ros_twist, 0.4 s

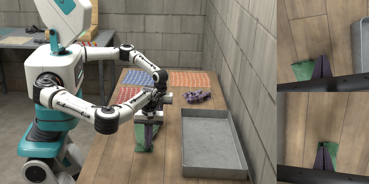R 468 -146 31, 0 1 -100, -100 10 0, 2. L 527 69 24, 0 0 -100, 100 -9 0, 2. Base. Camera 432 -1441 876, -1 91 -41, 100 1 0

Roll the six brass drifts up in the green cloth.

right_twist: {linear: {x: 0.000, y: 0.000, z: 0.000}, angular: {x: 0.00, y: 0.00, z: 0.00}}
right_gripper: {position: 0.016}
left_twist: {linear: {x: 0.002, y: 0.001, z: 0.001}, angular: {x: 0.00, y: 0.00, z: 0.00}}
left_gripper: {position: 0.016}
cmd_vel: {linear: {x: 0.000, y: 0.000}, angular: {z: 0.000}}
